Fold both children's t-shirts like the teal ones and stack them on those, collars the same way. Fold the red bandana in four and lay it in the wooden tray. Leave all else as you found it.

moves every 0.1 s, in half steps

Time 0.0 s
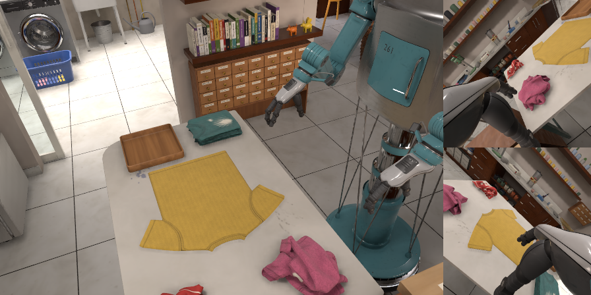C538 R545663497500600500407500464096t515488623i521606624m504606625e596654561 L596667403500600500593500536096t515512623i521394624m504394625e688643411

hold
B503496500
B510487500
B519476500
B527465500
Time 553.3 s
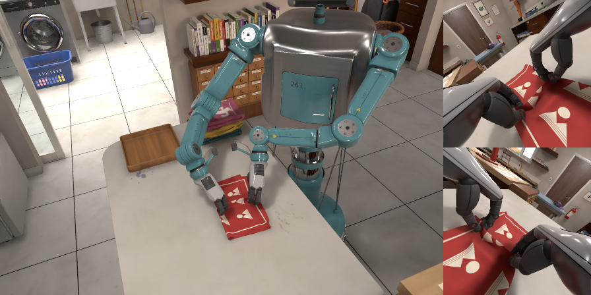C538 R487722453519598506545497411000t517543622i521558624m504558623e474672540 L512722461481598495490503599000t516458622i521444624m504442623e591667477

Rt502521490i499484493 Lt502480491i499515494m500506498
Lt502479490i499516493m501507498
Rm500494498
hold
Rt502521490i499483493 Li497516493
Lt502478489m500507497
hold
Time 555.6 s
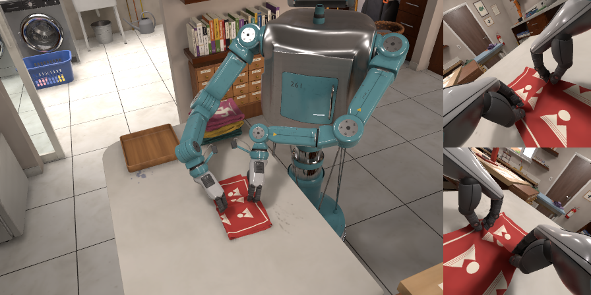C538 R486719454519598507545498411000t515544622i519559625m504556623e473671541 L512719461481598496490502599000t515458622i521444625m505445624e591666476

R497474499 L500476500t503476488m500507497
R499474498 L501476502i499518491
R499476498 L503476501e497484488
R497476499501500502500 L502476499e495478484
R496476501 L502478499t504476489e495478484
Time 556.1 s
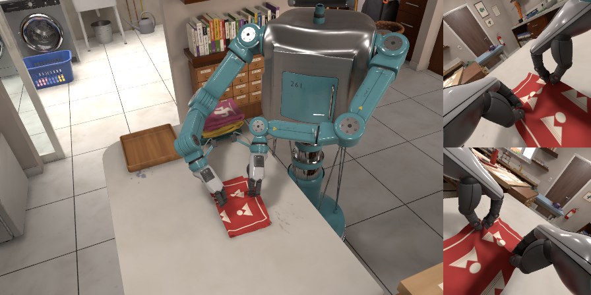C538 R487713454519598507545498411000t515544622i519559625m504556623e472669541 L512712461480598496490503599000t514457622i520444625m504445623e590663474

R496476501 L503478501502498499500e495482489
R497476499 L503478501i500519492
R496476498 L501478502
R496480498 L503482501e496486491
R494482499 L502484499t505476488i502520491m501508497e497482488
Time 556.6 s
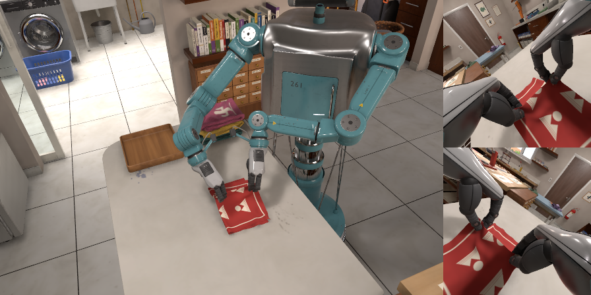C538 R487707454518598507545498411000t515544622i519559625m504556623e470667541 L512707461481598496489502599000t514457623i517444625m504445624e590659471

R496486501 L502490499e497482488
R497492499 L503494501
hold
Lt502475488
hold
hold
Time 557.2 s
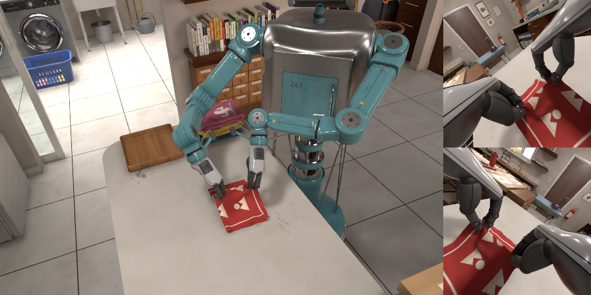C538 R486705454518598507545498411000t515544622i519559625m504556623e470667541 L512705461481598496489502599000t517457623i523444625m505446624e589656470

R497496499 L500496500
R498484501e504486499 L500486500e499482503
R500468500e507470500 L501470502e502464506
R500454500e510458501 L501454502e503452508
R500446500e509454499 L501446502e503450508
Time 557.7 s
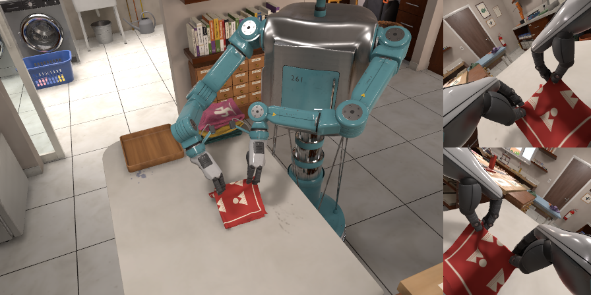C538 R486698454518598507545498411000t515544622i519559625m504556623e471662541 L512697461481598496489502599000t517457623i523444625m505446624e589650470

R499448498e509454499 L500448500e503450508
R499456498e509456499 L500456500e503452508
R498460501e508458502 L500460500e503454508
R500458500e507458500 L502458499e503454508
R500458500e507458500 L503458501e503456508
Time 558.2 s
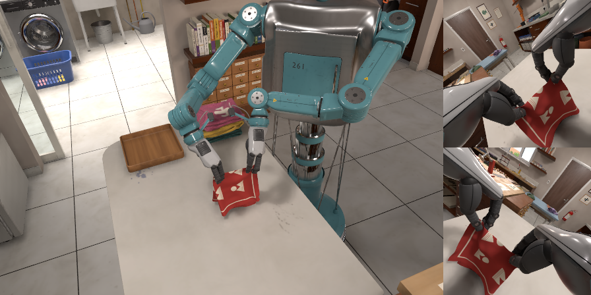C538 R486686454518598507545498411000t515544622i519559625m504556623e473650540 L512685461481598496489502599000t517457623i523444625m505446624e590637472

R500460500e507458500 L501460502e503456508
R498462501e509458499 L500462500e501456509
R497460499e509458499 L500460500e501454509
R499466498e511458498 L500464500e501456509
R500478500e512466500 L500476500e501464509
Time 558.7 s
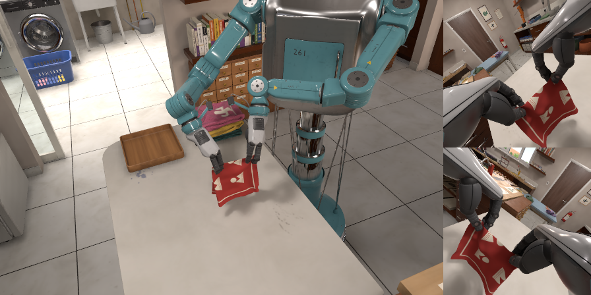C538 R486676454518598507545498411000t515544622i519559625m504556623e475639540 L512675461481598496489502599000t517457623i523444625m505446624e590626474

hold
L501500502
R499500498
hold
hold
